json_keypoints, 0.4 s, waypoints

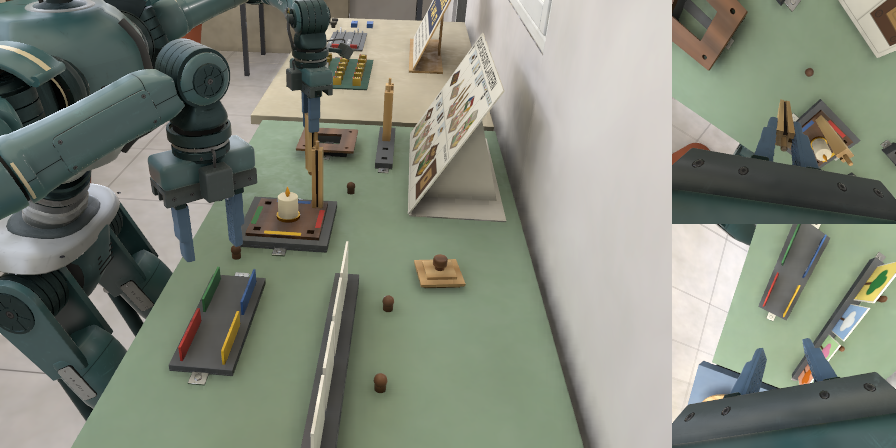R 346 -334 214, 0 0 -100, 76 65 0, 52. L 386 223 153, 0 0 -100, 50 -86 0, 19. Base. Camera 564 -963 621, -9 86 -51, 99 11 1
{"right": {"points": [345.8, -333.9, 334.0, 319.0, -357.0, 213.9, 373.6, -310.6, 214.2]}, "left": {"points": [386.2, 222.6, 273.0, 395.9, 205.9, 153.0, 376.0, 239.9, 153.1]}, "base": [0.0, 0.0, 0.000]}

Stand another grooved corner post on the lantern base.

{"right": {"points": [346.8, -335.2, 333.1, 319.0, -357.1, 213.0, 373.6, -310.7, 213.2]}, "left": {"points": [329.7, 146.1, 278.0, 330.4, 136.3, 158.0, 327.8, 156.1, 158.0]}}
